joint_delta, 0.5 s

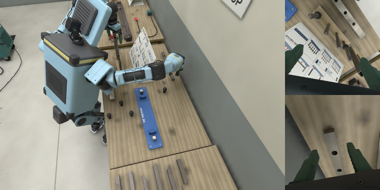R joints -45 134 43 66 125 -56 -48, 621 -435 79, 16 13 -98, -80 60 -4, 56. L joints 149 6 -81 92 -57 99 -89, 364 -45 378, 0 0 -100, 0 100 0, 110. Torso joints 407. Base. Camera -244 -848 1088, 43 38 -82, 67 -75 0

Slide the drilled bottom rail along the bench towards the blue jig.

R471518511462512503485500 L499500500500500500500500 B500500500
